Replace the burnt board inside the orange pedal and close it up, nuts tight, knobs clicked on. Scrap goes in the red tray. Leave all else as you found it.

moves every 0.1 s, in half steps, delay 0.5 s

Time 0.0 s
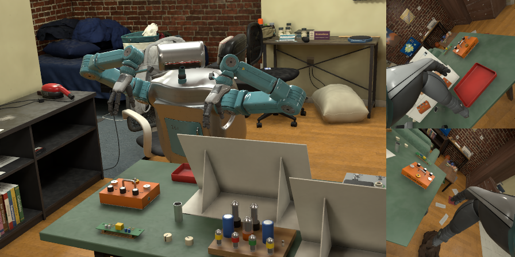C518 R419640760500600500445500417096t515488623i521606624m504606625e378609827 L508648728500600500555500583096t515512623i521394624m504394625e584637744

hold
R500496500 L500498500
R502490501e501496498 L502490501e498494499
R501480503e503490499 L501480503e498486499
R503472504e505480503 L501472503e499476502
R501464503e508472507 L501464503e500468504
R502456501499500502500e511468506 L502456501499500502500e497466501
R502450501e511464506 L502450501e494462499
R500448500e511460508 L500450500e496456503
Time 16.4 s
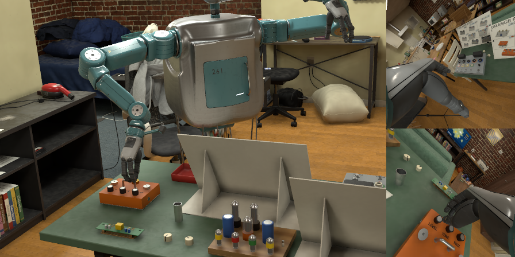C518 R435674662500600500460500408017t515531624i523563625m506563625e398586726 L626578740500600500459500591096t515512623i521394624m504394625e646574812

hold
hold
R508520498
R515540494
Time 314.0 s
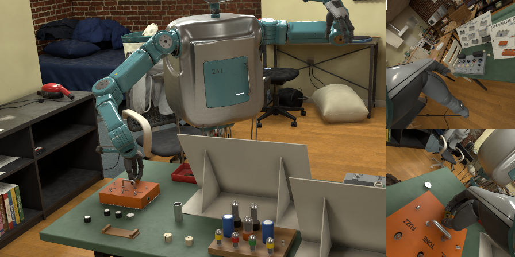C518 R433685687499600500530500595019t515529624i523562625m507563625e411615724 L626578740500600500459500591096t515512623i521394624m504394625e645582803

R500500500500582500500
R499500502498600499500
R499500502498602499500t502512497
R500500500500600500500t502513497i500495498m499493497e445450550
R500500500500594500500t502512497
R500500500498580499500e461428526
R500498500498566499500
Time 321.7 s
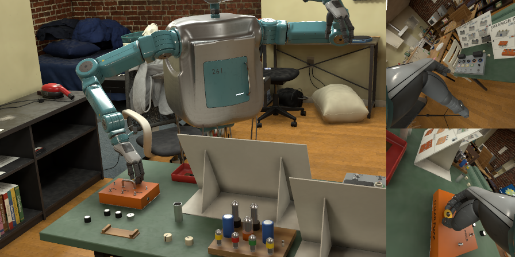C518 R433686687500600500556500417019t515530624i524564625m506564625e390603761 L626578740500600500459500591096t515512623i521394624m504394625e645582803

R498490499502446501500t500496500m500503500e510526490
R501498498500432500500e516536479
R503500499500420500500t500498500
R501500498500408500500
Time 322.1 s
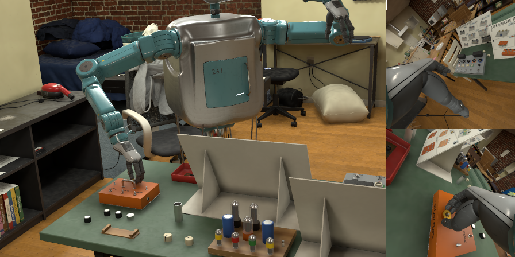C518 R433684687500600500562500421023t515529624i524566625m507566625e389602761 L626578740500600500459500591096t515512623i521394624m504394625e645582803

R499500497500402500500i499501500
R499500497500400500500
R498498499502400501500
R500498500502400501500
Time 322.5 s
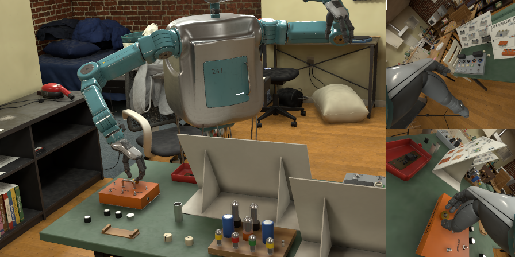C518 R433683687499600500589501454029t515525624i524569625m507569626e392608756 L626578740500600500459500591096t515512623i521394624m504394625e645582803

R501500498500400500500
R503500499500400500500
R503504499501412503500
R500512500501436503500
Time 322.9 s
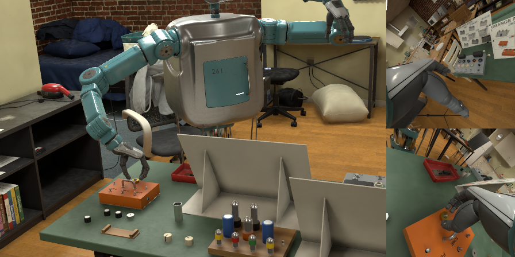C518 R433683686500600500597500524030t515525624i524570625m507570626e398610739 L626578740500600500459500591096t515512623i521394624m504394625e645582803

R500518500499458502500
R500518500499476502500
R500514500500488500500
Rt501499501
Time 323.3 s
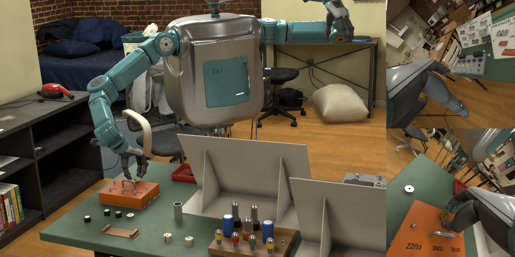C518 R434682686501600500556499583030t515525624i523570625m507570626e408615727 L626578740500600500459500591096t515512623i521394624m504394625e645582803

R501502498
R501500498499500502500
Rt500498500
hold
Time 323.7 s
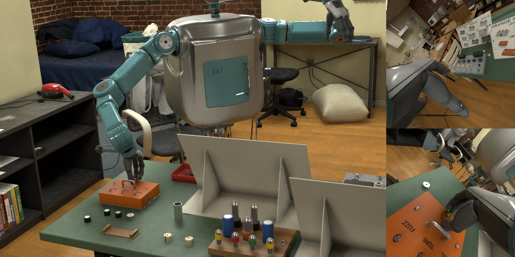C518 R434686686500600500531500595030t515525624i523570625m507570626e412617725 L626578740500600500459500591096t515512623i521394624m504394625e645582803

Rt500505500i500496500m500495500
R500502500500502500500
Ri500496500m500495500
R500502500500504500500t500505500i500495500m500495500
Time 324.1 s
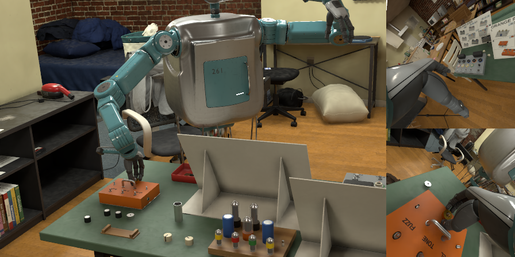C518 R434686686499600500530500595030t515525625i523570625m507570625e412617725 L626578740500600500459500591096t515512623i521394624m504394625e645582803

hold
R499502502500506500500t500503499i500499500m500499499
R498502499500524500500t500507498i500498499m499497498
R498502499500560500500t501512496i499496498m499495497
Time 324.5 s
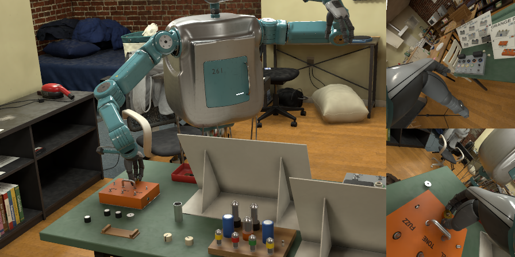C518 R434686686499600500531500595023t515528625i523566625m507565626e412617725 L626578740500600500459500591096t515512623i521394624m504394625e645582803

R499502502500588500500i499495498e459486537
R499502502500598500500t503512497i499494499m500494498
R499500502501598498500
R499500502499598497500
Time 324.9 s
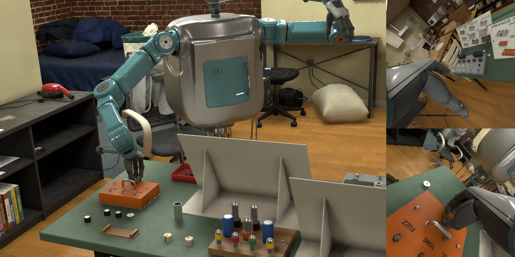C518 R434686686499600500535501594021t515529625i524565626m507564626e412617725 L626578740500600500459500591096t515512623i521394624m504394625e645582803

R499502502498600499500t504512497
R499502502498600499500
R499502502500600500500
R498502504500600500500
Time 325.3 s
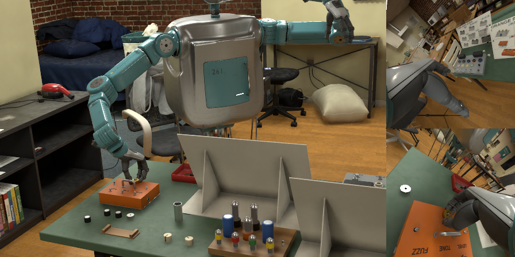C518 R433686686499600500588501547019t514530624i524564625m506563625e402613735 L626578740500600500459500591096t515512623i521394624m504394625e645582803

R498502504499592502500
R499502502497578501500
R501502503498566499500e497508544
R501502503498554499500e511554563
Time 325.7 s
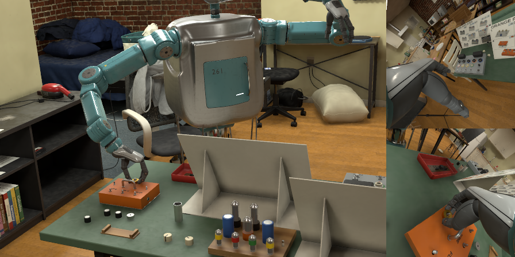C518 R433686686499600501597501476018t514530624i524564625m506563625e393606749 L626578740500600500459500591096t515512623i521394624m504394625e645582803

R501500503498532499500
hold
R502502501
hold
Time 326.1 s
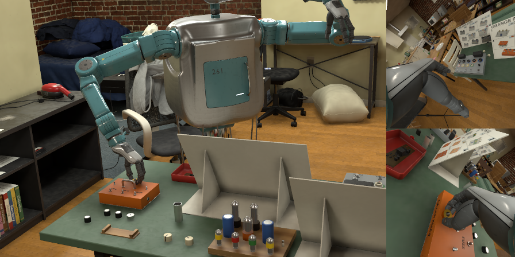C518 R433686686499600501567501425018t514531624i524564625m506563625e389602759 L626578740500600500459500591096t515512623i521394624m504394625e645582803

Rt504511497i499494498
Rt503507498i499496499m500496499
R502500501502498501500t501502500i500499500m500499500
R502498501502496501500t500499500i500501500m500501500
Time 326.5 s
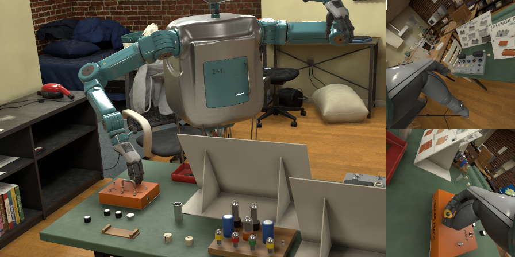C518 R433686687500600500555500417018t514531624i524565626m506563625e391607764 L626578740500600500459500591096t515512623i521394624m504394625e645582803

R499492502500492500500t500499500i500502500m500502500
R500484500500486500500t500498500i500502500m500502500e495486497
R500482500500474500500t500498500i500502500m500502500e498494495
R500486500500460500500t500495500i500504500m500504500e500494484
R499492497500442500500t501496500i500503500e505508473
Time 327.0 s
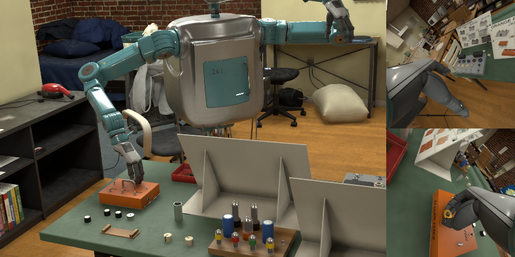C518 R433686687500600500556501417020t514529625i524565626m506564626e391607764 L626578740500600500459500591096t515512623i521394624m504394625e645582803

R499498497500426500500e513524464
R501500498500414500500
R503500499500406500500
R501500498500402500500
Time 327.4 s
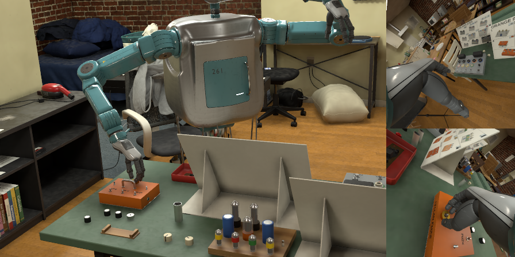C518 R433683687500600500568501427025t514528625i524568626m506567626e390605763 L626578740500600500459500591096t515512623i521394624m504394625e645582803

R499500497500400500500
R498498499502400501500
R500498500502400501500
R503500499502400501500
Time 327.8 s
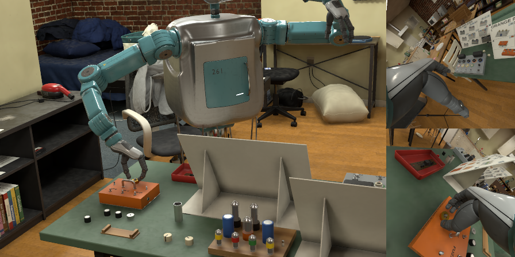C518 R434683687499600500599501483031t515524625i524570626m506570626e393608750 L626578740500600500459500591096t515512623i521394624m504394625e645582803

R503500499499400502500
R501506498499418502500
R501516498501444503500
R502520501502466501500
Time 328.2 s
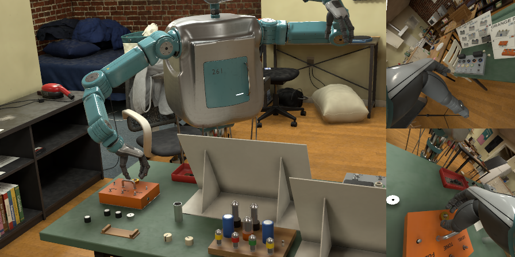C518 R433682686500600500584500554031t515524625i524570626m506570626e402612734 L626578740500600500459500591096t515512623i521394624m504394625e645582803

R502516501500480500500
R500510500499490502500
hold
R500502500
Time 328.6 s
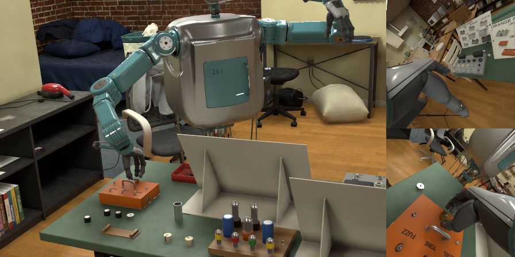C518 R433684686500600500539500592031t515524625i524570626m506570626e410616726 L626578740500600500459500591096t515512623i521394624m504394625e645582803

R500502500500500500500t500499500
Rt500502500i500497500m500498500
Rt500506500i500494500m500494500
R500502500500502500500i500493500
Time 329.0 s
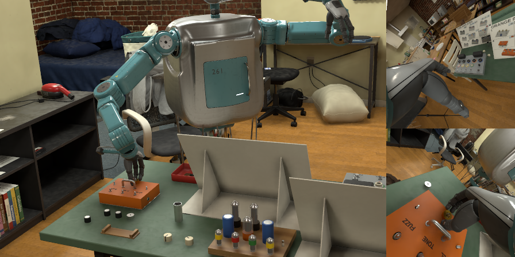C518 R434686686499600500530500595031t515524624i524570626m506570626e412617725 L626578740500600500459500591096t515512623i521394624m504394625e645582803

R498502499500504500500t500502500i500499499m500494500
R498502499500504500500t500503499i499496499m500499499
R500502500500504500500t501507498i499495498m500498498
R500502500500506500500t501508498i499495499
R500502500498534499500t501509498i500495499m500496499
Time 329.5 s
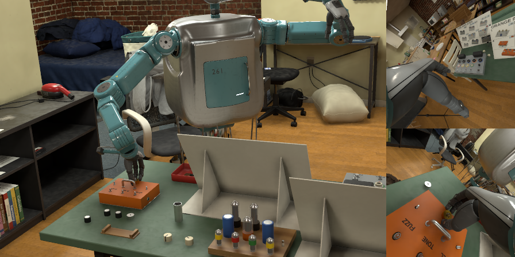C518 R434686686499600500530500595025t515527625i524568626m506565626e412617725 L626578740500600500459500591096t515512623i521394624m504394625e645582803

R499502502498572499500t501510498m500496499
R499500502500592500500i499495499m500495499e457482541
R499500502500598500500t502512497i499495499m500495498
R500502500500600500500t503512497
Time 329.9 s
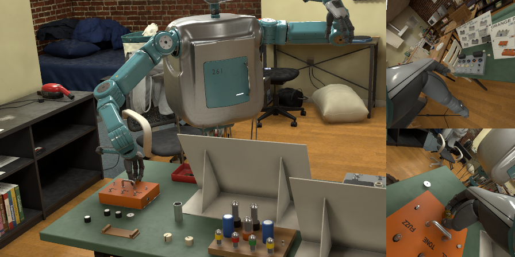C518 R434686686499600500534500594021t515529624i524564625m506564625e412617725 L626578740500600500459500591096t515512623i521394624m504394625e645582803

R499502502498600499500
R499502502498600499500
R499502502498598499500
R499502502498598499500
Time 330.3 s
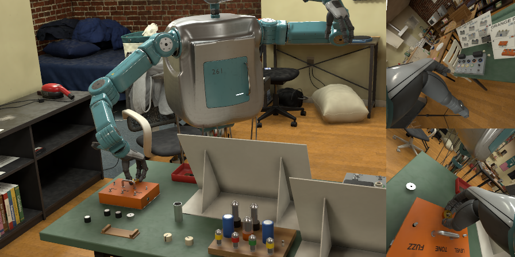C518 R433686686499600500576501565020t514529624i524563625m507564625e406615730 L626578740500600500459500591096t515512623i521394624m504394625e645582803

R497502501500600500500
R497502501500590500500t504511497
R499502502498574499500e486474529
R501502503498562499500e500522550
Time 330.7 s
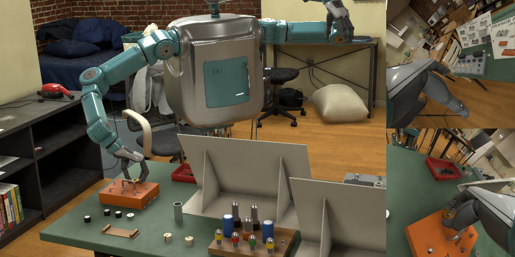C518 R433686686499600500599501489019t514529624i524563625m507564625e394606747 L626578740500600500459500591096t515512623i521394624m504394625e645582803

R499500502498548499500
R500500500
R500500500499508502500
Rt503508498
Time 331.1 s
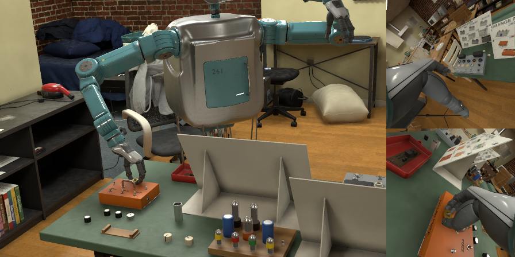C518 R433686687499600501576502435019t515530624i524563625m507564625e390601755 L626578740500600500459500591096t515512623i521394624m504394625e645582803

R500500500500500500500t503507499i499496499m499496499
hold
hold
Rt502508498
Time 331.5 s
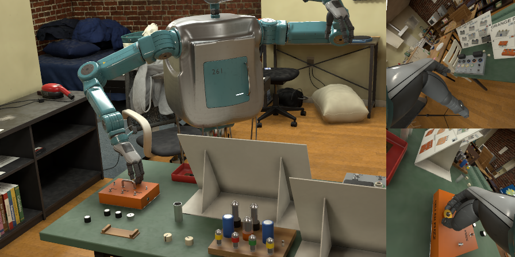C518 R433686687500600500556500417019t515530624i524564625m507564625e390606763 L626578740500600500459500591096t515512623i521394624m504394625e645582803

Rt501504499i500498499m500498499
R500500500500498500500t500500499i500499500m501500500
R500496500500494500500t500499500i500501500m500501500e499498502
R499490502500490500500t500498500i500502500m500502500e499498502
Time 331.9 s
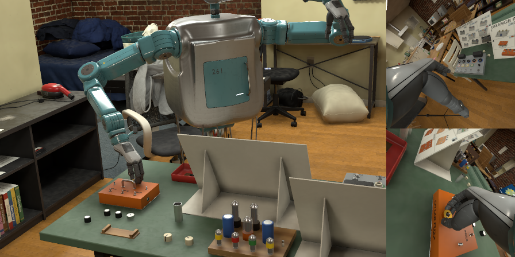C518 R433686687499600500556500417020t516529625i524564625m506564625e391606763 L626578740500600500459500591096t515512623i521394624m504394625e645582803

R500484500500484500500t500498500i500502500m500502500e498496499
R500482500500472500500t500497500i500503500m500503500e497488489
R498488499500454500500t500496500i500504500m500504500e499490477
R498494499502436501500m500503500e507512470
R501498498500424500500t500499500
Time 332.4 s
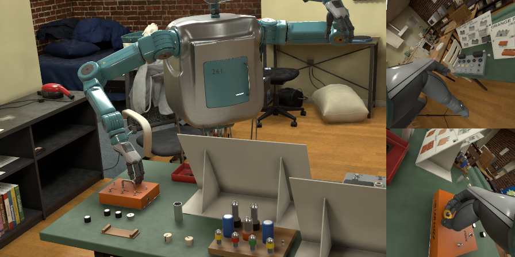C518 R433685687499600500559501419023t516528624i524566626m506566625e390606763 L626578740500600500459500591096t515512623i521394624m504394625e645582803

R504500497500412500500
R501500498500404500500
R499498497500400500500
R499498497500400500500
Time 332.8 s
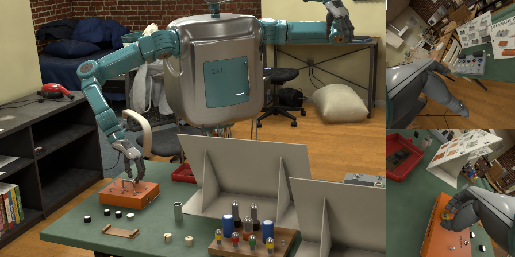C518 R433683687499600500577501437030t515524624i524569626m506569625e390604761 L626578740500600500459500591096t515512623i521394624m504394625e645582803

R500500500502400501500
R502500501502400501500
R501500498502400501500
R501502498500404500500
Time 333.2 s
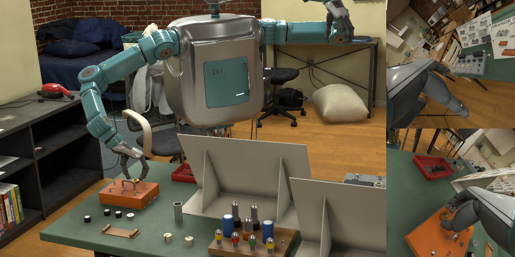C518 R434683686499600500600501507031t515524624i524570626m506570625e395608744 L626578740500600500459500591096t515512623i521394624m504394625e645582803

R503508499499424502500
R503516499501450503500
R503518499501470503500
R500516500500484500500
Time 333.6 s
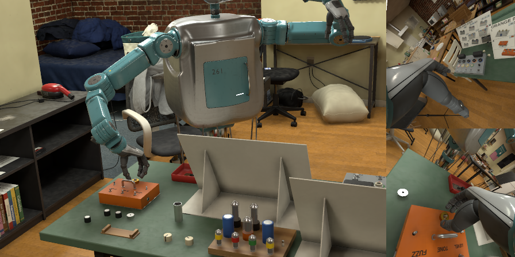C518 R433683686500600500569500573031t515524624i524570626m506570625e405614730 L626578740500600500459500591096t515512623i521394624m504394625e645582803

R500510500500492500500
hold
hold
Rt499499500
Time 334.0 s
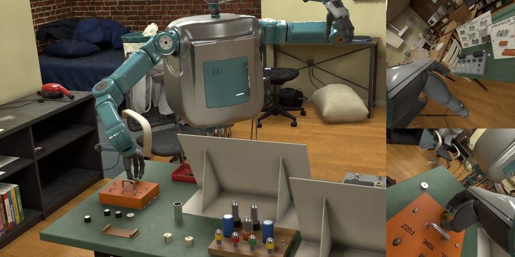C518 R434685686499600501533500594031t515524624i524570626m506570625e411617725 L626578740500600500459500591096t515512623i521394624m504394625e645582803

Rt499503500i500497500m500497500
R500500500500502500500t499505500i500494500m500495500
R500500500500504500500m500495500
R500502500500504500500t500504500i500494500m500495500
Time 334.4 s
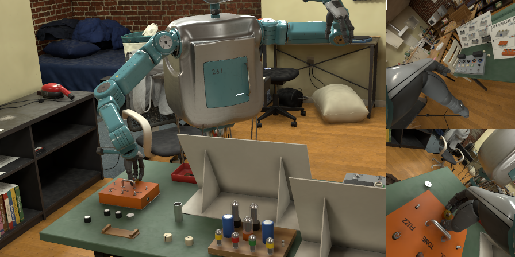C518 R434686686499600501529500596031t516524624i524570626m506570625e412617724 L626578740500600500459500591096t515512623i521394624m504394625e645582803

R500502500500504500500t500501500i499499500m500499500
R500502500500504500500t501506499i499498499m500498499
R500502500500512500500t501511497i499496498m500496498
R500502500500544500500t502512497
R499502502498580499500t501510497i499495499m500495498e465484531
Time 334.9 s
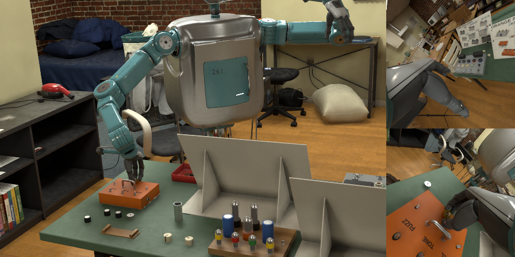C518 R434686686499600500531500595022t515528625i524565626m506565626e412617725 L626578740500600500459500591096t515512623i521394624m504394625e645582803

R499502502498596499500t501508498
R499500502500598500500t502509498
R500500500500600500500t503511497m499494498
R498502499498600499500t503512497i500495499
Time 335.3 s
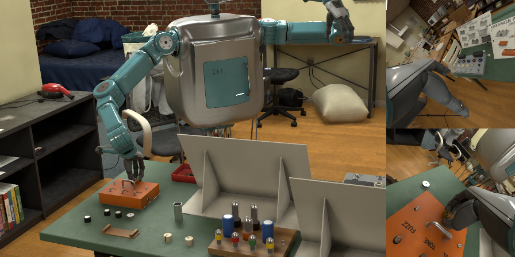C518 R434686686499600500545500589020t514530624i524564625m507565625e410617726 L626578740500600500459500591096t515512623i521394624m504394625e645582803

R497502501498598499500
R499502502498598499500
R499502502500600500500
R497502501499598502500
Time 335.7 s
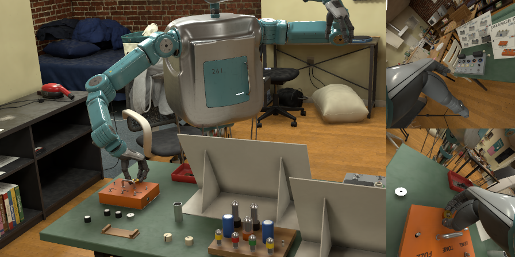C518 R434686686499600500593501537019t514529624i524563625m507564625e400611737 L626578740500600500459500591096t515512623i521394624m504394625e645582803

R497502501497582501500
R499502502498566499500e490486531
R499502502498558499500e502534556
R499500502498544499500
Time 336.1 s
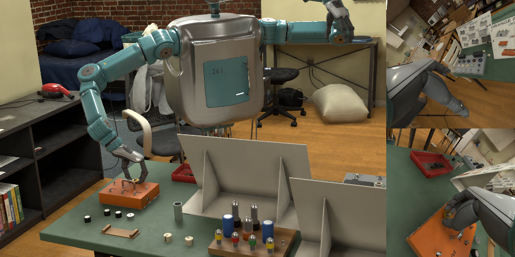C518 R433686687499600501594501465019t514530624i525562625m506564625e392604751 L626578740500600500459500591096t515512623i521394624m504394625e645582803

hold
hold
hold
Rt502506499i499496499m500495499
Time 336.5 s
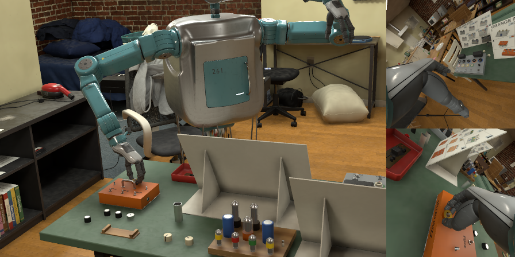C518 R433686687500600500563501422019t514530624i525563625m506564625e389602759 L626578740500600500459500591096t515512623i521394624m504394625e645582803

R500500500t501503499i499498499m500498499
R500498500502498501500t500500499i501500500m500500499
R500492500502494501500t500499500i500501500m500501500e500498500
R500486500500488500500t500499500i500502500m500501500e499498502
R500482500498476499500t500498500i500502500m500502500e500500500
R498484499500464500500t500497500i500504500m500503500e502504492
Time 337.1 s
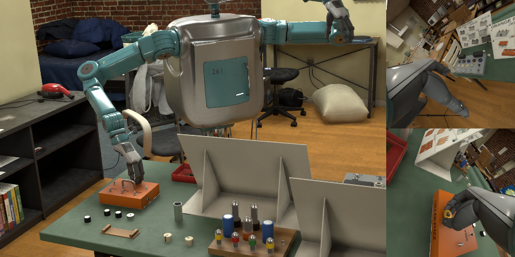C518 R433686687500600500556500417019t514530624i525563626m506565626e390605763 L626578740500600500459500591096t515512623i521394624m504394625e645582803

R498492499502444501500t500496500i500505500m500503500e504506475
R500498500502426501500i499504500e508508456
R501500498500414500500t501498501i499502500
R502498496500406500500
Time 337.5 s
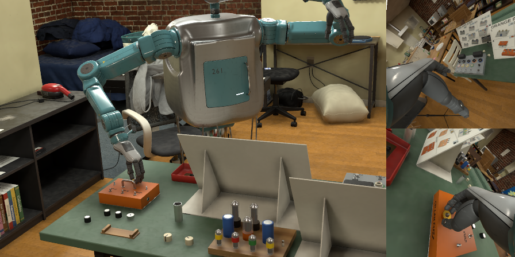C518 R433684687500600500562501421022t514528624i525565626m506566625e390605763 L626578740500600500459500591096t515512623i521394624m504394625e645582803

R501498498500402500500
R499498497501402498500
R498500499500404500500
R501500498500402500500
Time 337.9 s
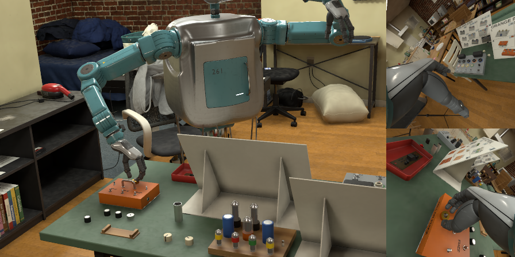C518 R433683687499600501590501456030t514525624i524570626m506569625e392607755 L626578740500600500459500591096t515512623i521394624m504394625e645582803

R503500499502400501500
R503500499502400501500
R503506499499414502500
R501514498499438502500
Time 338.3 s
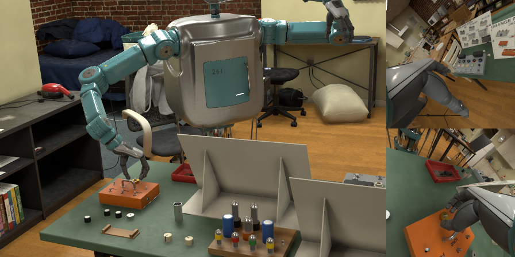C518 R433683686500600500597500526031t515524625i524570626m506569625e398609738 L626578740500600500459500591096t515512623i521394624m504394625e645582803

R500518500499460502500
R502516501500478500500
R502512501500488500500
hold
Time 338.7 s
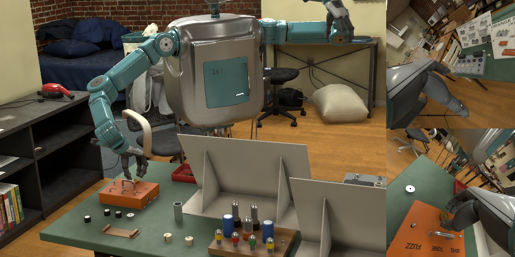C518 R433682686500600501561499579031t515524625i524570626m506569625e406614729 L626578740500600500459500591096t515512623i521394624m504394625e645582803

hold
R500502500500502500500t500505500i500496500m500497500
R500502500500504500500t500507500i500494500m500495500
R500502500i500494500m500495500
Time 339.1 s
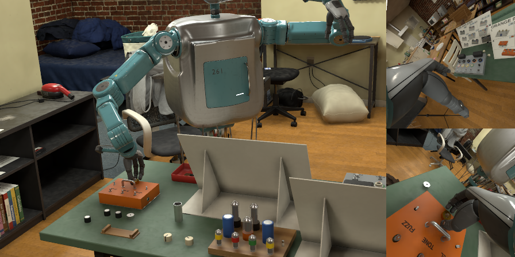C518 R434686686500600500531500595031t515524625i524570626m506569625e412617725 L626578740500600500459500591096t515512623i521394624m504394625e645582803

R500502500502504501500t500506499i500494500m500495500
R500502500502506501500t500505498i500498499m500498499
R500502500500514500500t501509497i499496498m500497498
R500502500498544499500t501513496i499495498m500495497
